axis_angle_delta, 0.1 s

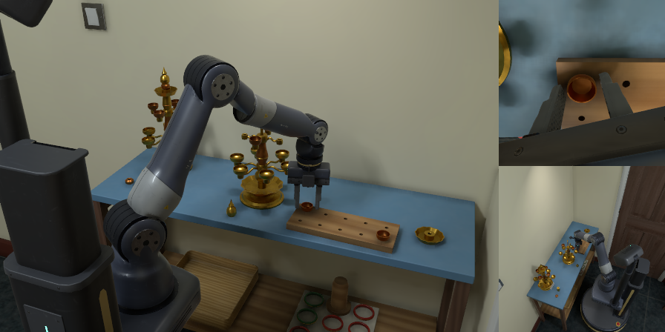R 463 -284 39, 0 0 -100, 25 -97 0, 44. Base. Camera -704 -574 774, 83 33 -46, 36 -93 -1

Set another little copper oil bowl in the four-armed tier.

position: -0.1 -0.1 -0.2; rotation: 0.39 0.15 -0.91 0.1
base: 0.0 0.0 0.0
